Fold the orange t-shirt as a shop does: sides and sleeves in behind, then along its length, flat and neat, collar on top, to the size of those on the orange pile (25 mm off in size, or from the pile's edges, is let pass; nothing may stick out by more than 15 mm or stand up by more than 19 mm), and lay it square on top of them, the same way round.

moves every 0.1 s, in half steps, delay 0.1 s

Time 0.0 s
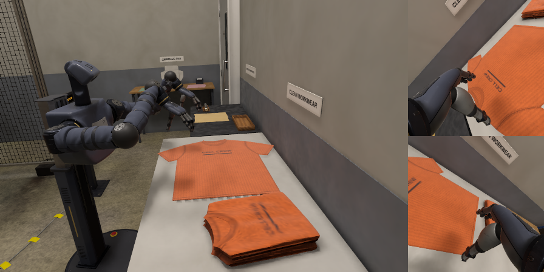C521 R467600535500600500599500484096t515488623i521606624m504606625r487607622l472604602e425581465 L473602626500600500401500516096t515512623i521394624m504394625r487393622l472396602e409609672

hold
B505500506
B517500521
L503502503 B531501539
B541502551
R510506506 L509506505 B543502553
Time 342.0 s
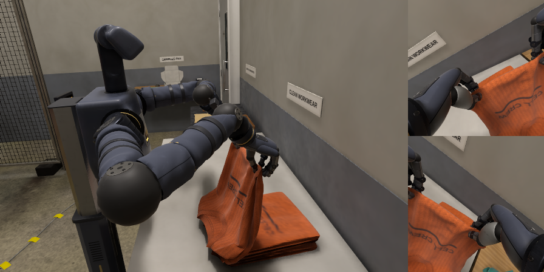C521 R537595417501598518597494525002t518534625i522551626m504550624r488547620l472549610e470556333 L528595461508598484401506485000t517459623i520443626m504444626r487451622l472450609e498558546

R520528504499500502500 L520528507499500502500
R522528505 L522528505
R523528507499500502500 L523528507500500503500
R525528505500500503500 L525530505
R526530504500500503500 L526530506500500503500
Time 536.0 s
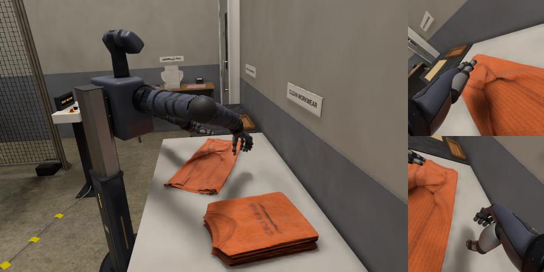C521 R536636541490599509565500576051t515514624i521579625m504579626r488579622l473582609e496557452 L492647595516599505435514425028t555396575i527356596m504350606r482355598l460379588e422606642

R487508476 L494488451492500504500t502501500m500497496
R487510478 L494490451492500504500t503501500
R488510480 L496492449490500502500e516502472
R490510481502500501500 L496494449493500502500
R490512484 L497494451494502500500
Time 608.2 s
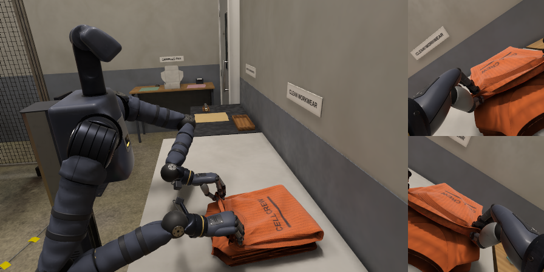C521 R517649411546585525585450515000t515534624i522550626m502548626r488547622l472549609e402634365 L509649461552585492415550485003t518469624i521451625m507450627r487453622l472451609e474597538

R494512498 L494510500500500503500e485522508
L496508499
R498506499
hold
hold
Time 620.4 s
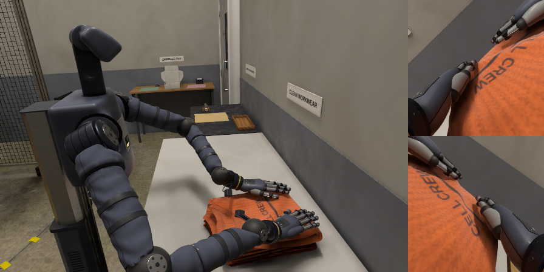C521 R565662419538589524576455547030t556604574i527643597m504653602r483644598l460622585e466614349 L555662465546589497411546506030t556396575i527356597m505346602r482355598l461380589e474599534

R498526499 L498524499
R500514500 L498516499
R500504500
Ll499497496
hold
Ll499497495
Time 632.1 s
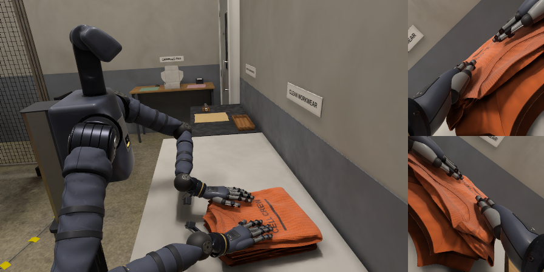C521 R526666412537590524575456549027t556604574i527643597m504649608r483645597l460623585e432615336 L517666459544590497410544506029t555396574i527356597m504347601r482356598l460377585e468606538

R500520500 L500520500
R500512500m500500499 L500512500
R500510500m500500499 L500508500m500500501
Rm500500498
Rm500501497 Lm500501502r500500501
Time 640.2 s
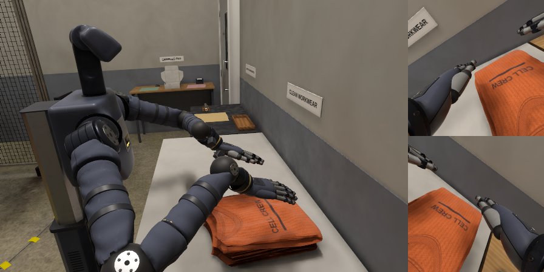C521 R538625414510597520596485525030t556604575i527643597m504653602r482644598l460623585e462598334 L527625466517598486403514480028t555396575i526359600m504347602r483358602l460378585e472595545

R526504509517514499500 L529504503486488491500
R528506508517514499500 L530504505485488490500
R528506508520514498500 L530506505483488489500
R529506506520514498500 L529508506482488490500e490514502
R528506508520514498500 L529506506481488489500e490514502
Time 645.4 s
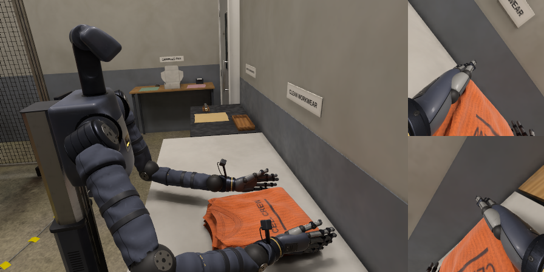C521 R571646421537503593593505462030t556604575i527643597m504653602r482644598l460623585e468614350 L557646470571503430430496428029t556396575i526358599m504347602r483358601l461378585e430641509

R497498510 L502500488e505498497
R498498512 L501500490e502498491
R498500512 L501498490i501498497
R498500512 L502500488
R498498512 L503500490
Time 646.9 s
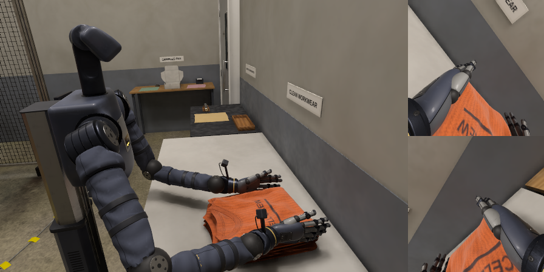C521 R569643429538503593593505462030t556604575i527643597m504653602r482644598l460623585e465618353 L559643463572503430430496428029t556396575i527359600m504347602r483358601l461378585e434640508

hold
hold
R499500502
hold
Rl500499501
L500502500
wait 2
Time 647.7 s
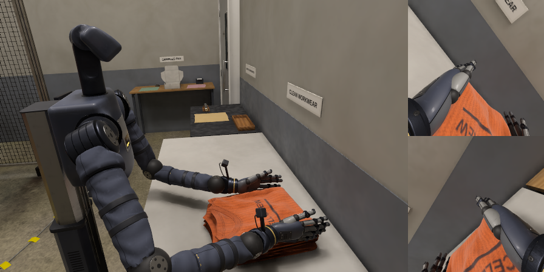C521 R569643429537503593593504462030t556604575i527643597m504653602r482644598l460623585e465619353 L559643462571503430430496428029t556396575i527359600m504347602r483358601l461378585e434639509

hold
R501502498 L497500503
R501506496 L498504506r500501500
R501508490l499499501 L498506512r500497496
R502508486 L497508516
R505508478 L495508522
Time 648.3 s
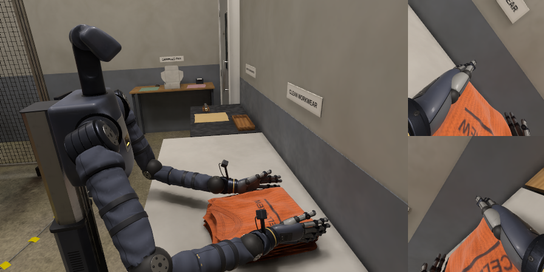C521 R569644428537503593593504463030t556604575i527643597m504653602r482644598l461622586e466618353 L558644464571503430430496428029t556396575i527359600m504347602r483360603l461378585e434640509

R506506474l500500499 L494506529
R507504467l500501499 L493504533
R505502463 L490500536
R494496461499502504500 L483496535499498504500
R478494463498500509500 L472494526497500510500
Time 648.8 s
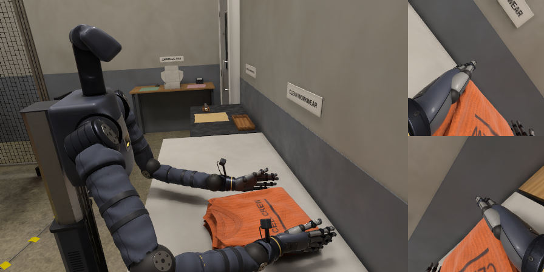C521 R571646420537503593593505462030t556604575i527643597m504653602r482644598l460623585e468613349 L557645472572503430430496428029t556396575i527359600m504347602r483358601l461378585e431641514

R457494467498500509500 L453496515
R444498471 L438498505500500503500
R440500478 L436500495
R446502483 L444502492e453510510
R459504489 L458506494
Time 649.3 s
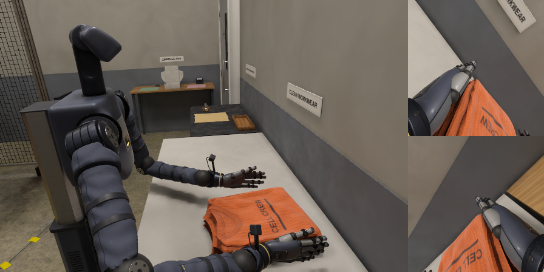C521 R561645412538506592592509461030t556604575i527643597m504653602r482644598l460623585e458609339 L545645476572506431431491428029t556396575i527359600m504347602r483358601l461378585e421642525

R473504495 L471504497
R484502500 L487502500
R494500500
hold
hold
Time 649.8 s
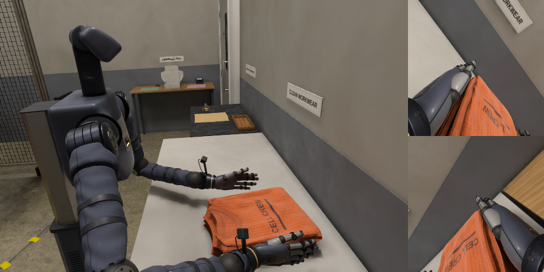C521 R552646410538506592592509462030t556604575i527643597m504653602r482644598l460623585e453608336 L537646474572506431431491428029t556396575i527358600m504347602r483358601l461378585e415643525

hold
hold
Re495508503 Lr500501500
Re486518507 Lr499497496
Re481522510 L498500499
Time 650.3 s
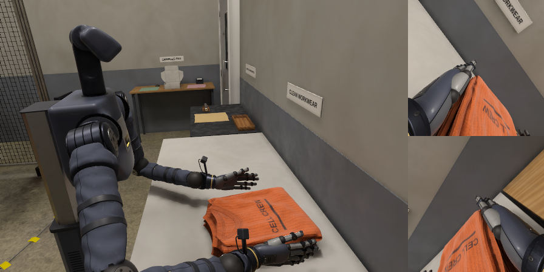C521 R552646410538506592592509462030t556604575i527643597m504653602r482644598l460623585e453608336 L537646474572506430431491428029t556396575i527358600m504347602r483360603l461378585e415643525

Re481522510
R500496500498500499500e484516507 L500494500502500501500r500496495
R500486500494500500500e487506500 L500484500503500503500
R499476502492498501500e485502496 L500476500507502504500r500497496e513494522
R497470503490498502500e481506497 L498474499509502505500r500501500
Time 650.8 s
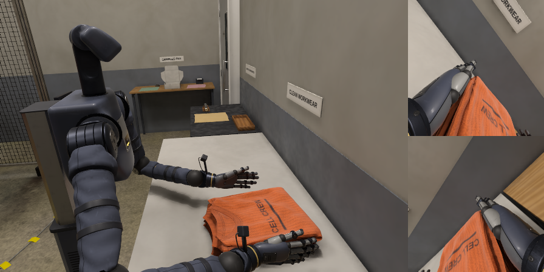C521 R552644410537509592592508462030t556604575i527643597m504653602r482644598l460623585e448612338 L537644474571508431431492428029t556396575i527358599m504347602r483358601l461378585e416643527

R496470502489498501500e476512503 L498470496510502506500r500497496
R496468502487498500500e471524512 L498468496510502506500
R496468505486496501500e469534521 L498468496512502508500
R493470505483496501500e472536526 L495470496514502509500
R493472502482496500500e478530523 L494474495516504509500
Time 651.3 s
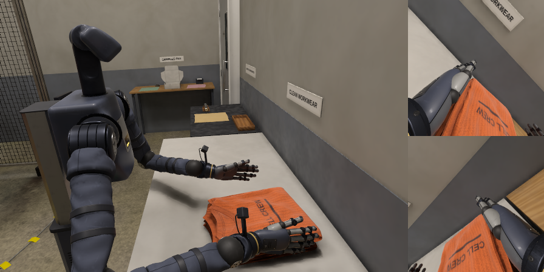C521 R551637410535519592593505463030t556604575i527643597m504653602r482644598l460623585e441618340 L536637473570519431430495428029t556396575i527358599m504347602r483358602l461378585e422639535

R493476502480498502500e487518515 L495476493516504509500
R492478504479496500500e494508508 L496478492519504508500
R489480504476496501500e499502502 L493480489521506510500
R485480506473496501500e503496497 L490480487522506511500
R484478507473494501500e505492494 L488478487525506511500
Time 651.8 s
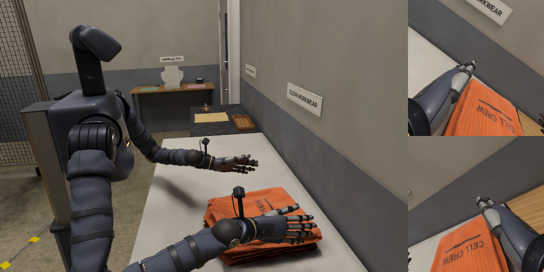C521 R548631411532540586594498466030t556604575i527643597m504653602r482644598l460623585e438622344 L534630471564538433428501431029t556396575i527358599m504347602r483358601l461378585e431635541

R482480509472494500500e509488489 L486480486527506512500
R479482509469492500500e512486486 L484482484527506512500
R478482508469492500500e513482485 L484482481528508510500
R478484508469492500500 L483484483529508512500
R475488508470492501500 L480488486528508513500
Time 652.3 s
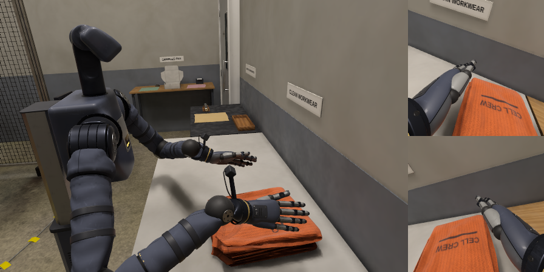C521 R543626412527563573596489474030t556604575i527643597m504653602r482644598l460623585e440619341 L529626467555561443423510437029t556396575i527358599m504347602r483358601l461378585e441630542

R476490506472490500500 L481490489527510512500
R478494505472490500500 L482492490527510512500
R479496503473488501500 L481494492524510512500
R480496499476488501500 L481496494522510511500r500501500
R479498498477488502500 L481496497522512511500i500498497r499497496
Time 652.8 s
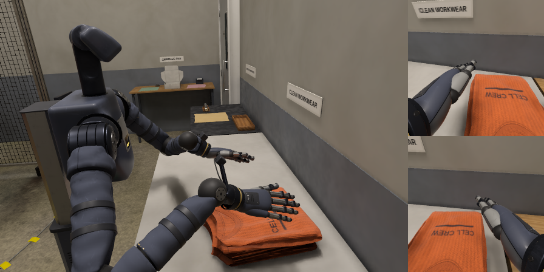C521 R537625413521579557598484486030t556604575i527643597m504653602r482644598l460623585e444612336 L524625465543578455417515446029t556396575i527358599m504347602r483358601l461378585e450625539

R480498496477486502500 L480498496521512512500
R481498494477484502500 L480498496521514512500
R482498493478484505500 L479498498518514513500
R482498490478484505500 L480498499518514513500r500497496e525472508
R483498489479482503500 L480500499518514513500e529466512
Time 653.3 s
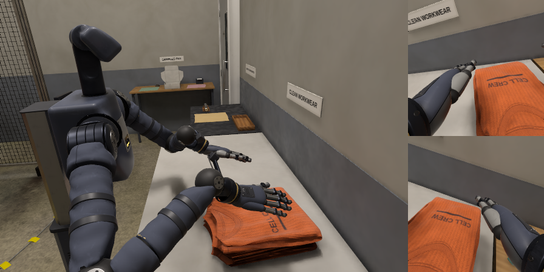C521 R531625411513590541599485503030t556604575i527643597m504653602r482644598l460623585e448602331 L518625464529590467410515460028t556396575i527359600m504347602r482358601l461378585e455621539

R483498489482482503500 L480502502517514511500
R483498489483484504500 L480502502514514512500
R483498489483484504500 L482502500514514512500
R486498488483484504500 L482502500514514512500
R486498488486486504500 L483504501512514510500
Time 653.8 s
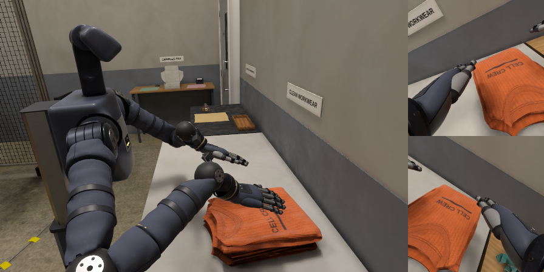C521 R526625407504597523597491523030t556604575i527643597m504653602r482644598l460623585e450593327 L511625465514597479403509476028t556396575i527359600m504347602r483358601l461378585e461615540

R488500487488486505500 L483504501509514511500
R488500490488486505500 L485504503509512511500
R491498489489488504500 L485502503509510508500
R491500489490490502500 L487502502508510506500
R492500494493492502500 L490502502506506505500
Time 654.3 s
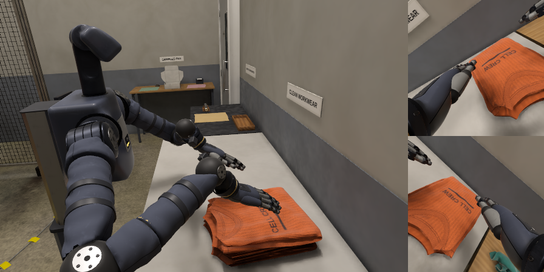C521 R522625403498599512594498535030t556604575i527643597m504653602r482644598l460623585e451587325 L507627465503599488401502488028t556396575i527359600m504347602r483358601l461378585e463613540

hold
R500500500
hold
hold
R506502502501500498500 L508502499500502497500
R513506506502498494500 L517504499501502496500
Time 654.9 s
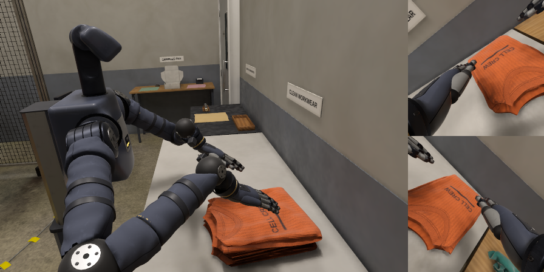C521 R522625402497599510593499538030t556604575i527643597m504653602r482644598l460623585e451586325 L506627466502599490401500490028t556396575i527359600m504347602r483358601l461378585e463612540

R518508507502498491500 L521506500501502493500
R520512507502498491500 L524506499502502491500
R522512508502498491500 L526508501502502491500
R522512508503498490500 L530508499501502490500
R525514508503498490500 L531512500502502488500
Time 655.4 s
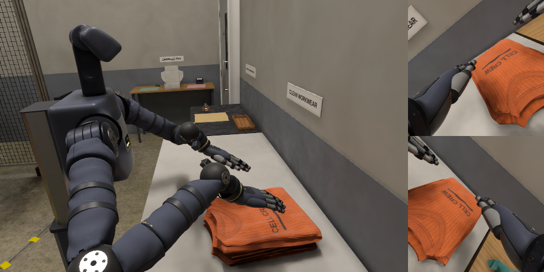C521 R527627404504599512591491539030t556604575i527643597m504653602r482644598l460623585e452590327 L513629465508599491401508492028t556396575i527359600m504347602r483358601l461378585e463612541

R526518509503498490500 L531514500502502488500e501496508
R528520510505498488500 L531514500500504487500
R526522509505498488500 L530516502500504487500
R526522509506498487500 L531518503500502487500
R529524509506498487500e494534516 L533520504502502486500
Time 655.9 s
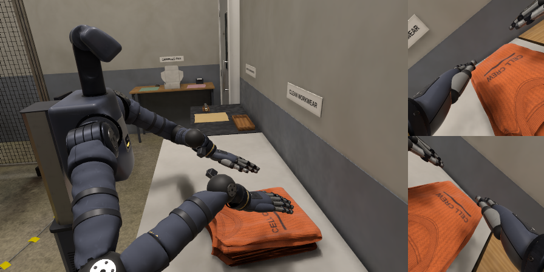C521 R535633407514598516589480541030t556604575i527643597m504653602r482644598l460623585e453597330 L522633466519598492402519495029t556396575i527359600m504347602r483358601l461378585e463611542

R531528510506498487500e496538520 L533522504500504484500
R533528510506498484500e496536520 L535526506499504483500
R535528511507498482500 L535530506500504482500
R532530511509498484500 L535532506500504482500
R529532509507498485500 L532534506500504482500
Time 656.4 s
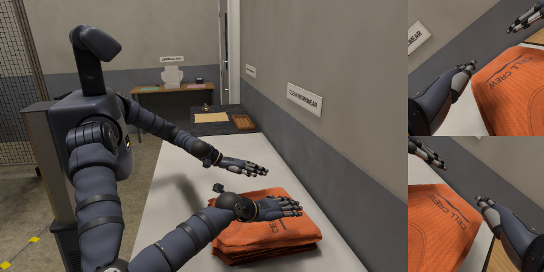C521 R545640410527593523584465541030t556604575i527643597m504653602r482644598l460623585e452607335 L532640467534594492406534499029t556396575i527359600m504347602r483358601l461378585e460613544

R528534508506498487500 L529536506500504484500
R523536507505500488500 L525536505499504486500
R519536506505500491500 L520536504499502489500e490510499
R512536505504500493500 L513536503498502493500
R506534502 L507536501498502496500
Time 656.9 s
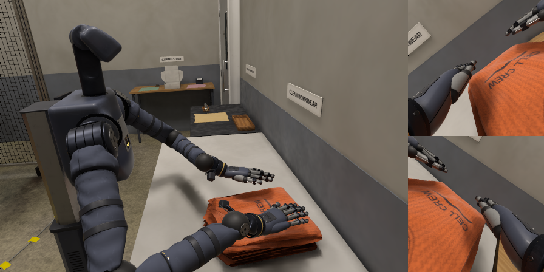C521 R552650412536589528580454540030t556604575i527643597m504653602r482644598l460623585e451614340 L540650468545589490411546502029t556396575i527359600m504347602r483358601l461378585e456617544

R503538500501500498500 L502540501500500497500
R500538500 L500540500
R500538500 L500538500
R500536500 L500536500e496508492
R500532500 L500534500
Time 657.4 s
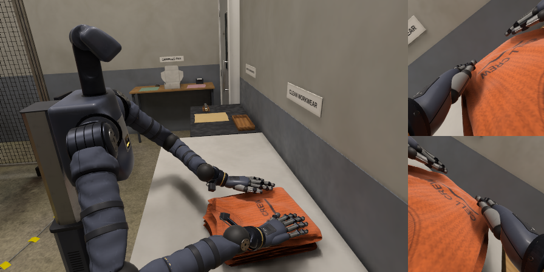C521 R552660413538588529579453540030t556604575i527643597m504653602r482644598l460623585e451618343 L541659468546588490412547502029t556396575i527358600m504347602r483358601l461378585e453621542

R500530500 L500530500
R500524500 L498526499
R500520500e504498501 L498522499
R497518500 L500516500r500501500
R500512500 L499514502r500497495
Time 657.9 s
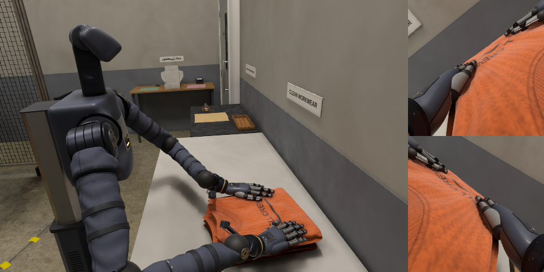C521 R553668413538588529579453540030t556604575i527643597m504653602r482644598l460623585e451619345 L541668468547588490412547502029t556396575i527358599m504347602r483358601l461378585e452623540

R500512500 L499512502r500500499
R500508500m501500500 L500510500r499496493
R500506500t499500500 L500508500i500497496r499499497
R500506500r501500500 Lm501500501r499499496
Lt500499500i500497495r499499496
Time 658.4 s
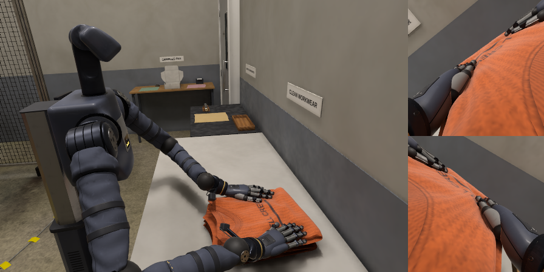C521 R552669412538588529579452540030t556604575i527643597m505654601r482645597l460623585e451619345 L541669468547587490412548502029t555396575i527358599m504346601r483356599l461378585e451624539

Rt500500499 Lm501501502r499497493
Ri500501500 Li501498495r499497494
Rm499499501 Lt501500500i501498495r500500499
Rt501500500m499499502 Li501497494r500502504
Rr500499501 L502504501i501496493m500502501
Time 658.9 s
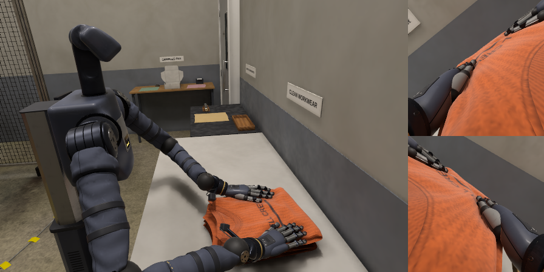C521 R552670412538588529579452540031t555604574i527644596m505654601r483645597l460623585e451620345 L540670468547588490412548502030t556396574i527356597m505346601r482353592l461378585e451624539

Lt499500500i501495491r501502504
Ri500499501m500499501 Li501495491m499502500r501502503
Rm500500499r499499502 Li500499498r501501502
Rm500500499 Li500501502
Rt500500501m500499501
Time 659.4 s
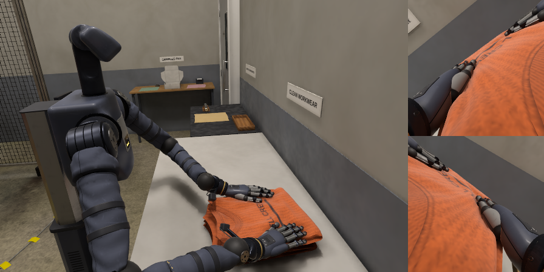C521 R552670413538588529579453540030t555604574i527644597m504654601r482645597l460623585e451620345 L541670468547588490412547502031t556396574i527354594m504347601r482355597l461378585e451624539

Lm500501502
Lt500500501
Rr500499501 Li500501501m500501503
R500504503502498504500t501500500 L500504503499500502500m500502503
R502506501505494507500 L500506506493502502500i500502502
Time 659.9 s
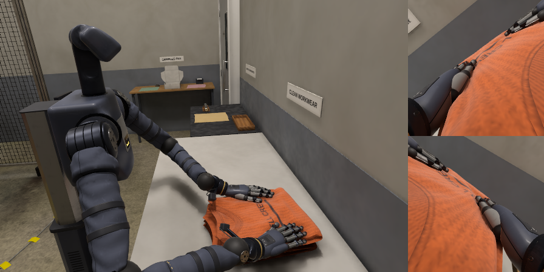C521 R552670413538588530579453540030t556604575i527644597m504653602r482645597l460623585e451620346 L540670468547588490412547502030t556396574i527355595m504346602r482355597l461378585e451624539

R503506500508494506500t501499500r501498502 L502508507490504502500
R501506498508496506500t497501500m500499501r501498502 L502508504492506504500t501500500m499501502r500501502
R500506500506496505500 L502506504495504503500
R500506500502498504500t495502500 L503506503i499501501
R500506503t501500500 L503506500497500503500t499500500m499501501
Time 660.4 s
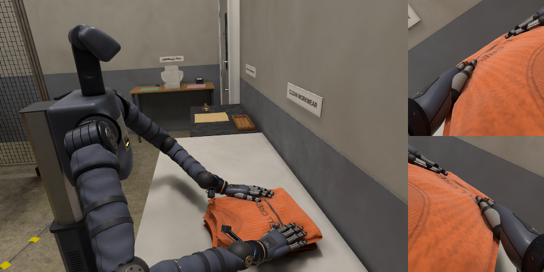C521 R552670413534587536578452540030t554604574i527644597m504653602r482646596l460623585e457613342 L540670468546587483412547502031t557397574i527356596m505346602r483354597l461378585e450624541

R499506507r500497503 L504506498m499500500r499502502
R499506507 L504508498t498499500
R498506509t502499500r500497504 L504506495m499502501r500502503
R499506510r501497504 L504506495m500501501
R499506510t501500500 L504506495m500503502
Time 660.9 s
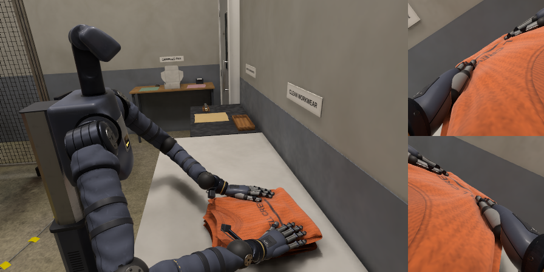C521 R552670414534587536579453540030t556604574i527644597m504653602r482646596l460623585e456614343 L541670467546587482412547501029t555396574i526357597m503346601r482354596l460378585e450624541

R498506509 L502506494t501500500r501503503
R498506509t499500500m501499501r501496504 L502506494m501503503
R498506509 L502506494r501503503
R498506509t496501500r502496504
Rt494502500 L501506496i501500501m501503503
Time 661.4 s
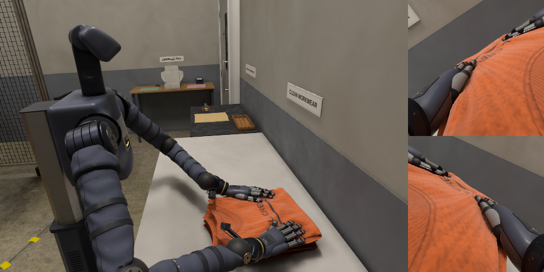C521 R552670416534587536579453539031t557603574i527644597m504653602r481645597l460623585e455616344 L541670466546587482412547501029t556396574i526357597m504347601r481354597l460378585e450625540

Rt497501500r502496505 Lt499500500r502503504
Rt497501500m502499501r502496505
Rt500501500 Lr502504504
Rt503499500 Li500501500m502502503l499499499
Rt505498500r502496505 Li500500499
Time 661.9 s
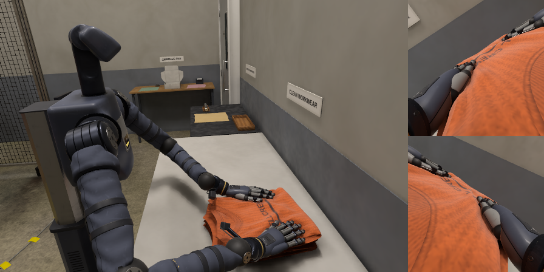C521 R552670416534587536579453539029t552605574i527644597m505653602r482645597l460623585e455616344 L541670466547587482412547501029t555396574i527356597m504347602r482355597l460377585e450625539

Rt505498500 Lt501500501
Li500500499m501502502l500501501
Rr502495505 Li500500498
Lt501501500i500500498r502503504
Lt501500500i500500497m501501502
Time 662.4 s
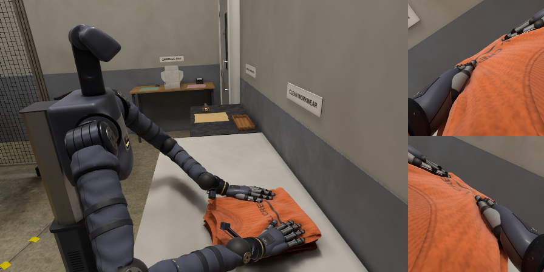C521 R552669416534587536579452539031t558603574i527644597m505653602r482645598l460623585e455616344 L541669466547587482412547501028t555396575i526359600m505347602r482355597l460377585e450625539

Rt499500500 Li500499496
Rm501500500 Li500496492
Rt499501500m500500501 Lt499500500
Rm500500501 Li500498498
Rt499501500m500499501 Li500499500r502504504
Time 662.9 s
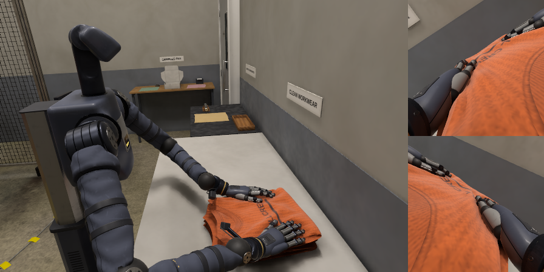C521 R552670416534587536579453539031t557603574i527644597m505654602r482645597l460623585e455616344 L541670466547587482412547501031t556396575i527355592m505346602r482355597l460377585e450625539

hold
Rm500500499 Li500501503
Rt501500500m500499500 Li500502504m500502501r501504504
Rm500499499r502496504
Rm500500499 Li500502502
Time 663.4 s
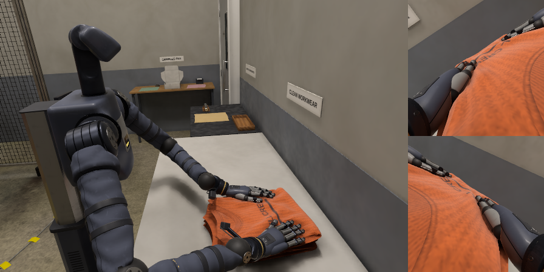C521 R552669416534587536579452539029t556604574i527644597m504652604r482645598l460623585e455616344 L541670466546587482412547501030t555396574i527355595m505347602r483355597l460377585e450625539

Rm500500498 Lt500499500
Rt498500501m500500497
Rm501500496
Rm501503493
Lm500501502
Rm500504496 Lr501504505
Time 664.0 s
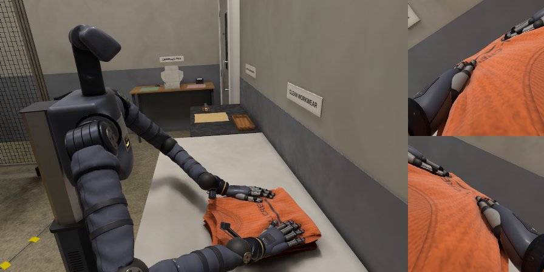C521 R552670416534587536579452539030t555604575i527644597m505653600r483645597l460623585e455616344 L541670466546587482412547501029t555396574i526357596m505347601r482355597l460377585e450625539

Rm500502500r501496505
Rt500500499 Lm499502502
Rm500498504r501496505 Lt501500500
Rt501500499m500496505 Lm500502502
L501508498
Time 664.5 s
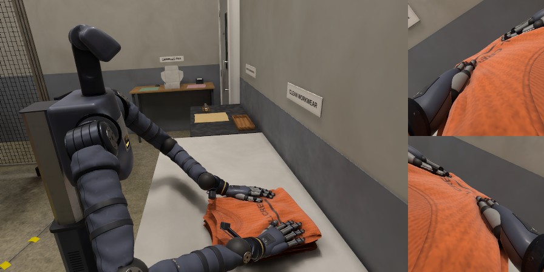C521 R552670416534587536579453540031t554604574i527644597m505656598r483645597l460623585e455616344 L541670466547587482412547501029t556396574i526357596m504347602r482355597l460377585e450625539

hold
Lt501500500r502504504
hold
Rm499500501
hold
Rm499499501 Lt498500501
Rt500500501 Lr502504505
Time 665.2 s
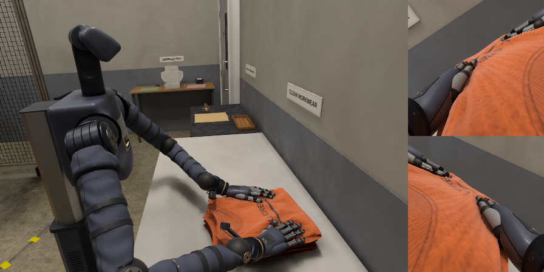C521 R552670416534587536579453540030t555604574i527644597m504654601r483645597l460623585e455616344 L541670466547587482412548501030t558397574i526357596m504347602r482355597l460377585e450625539

R499508504m500499501 L501508496
R499510507499498504500t499500501 L502510491t498499500
Rr501495505 L502510488499504504500l501500500
R500510506 L502510488
L502510491t499500500e513494498
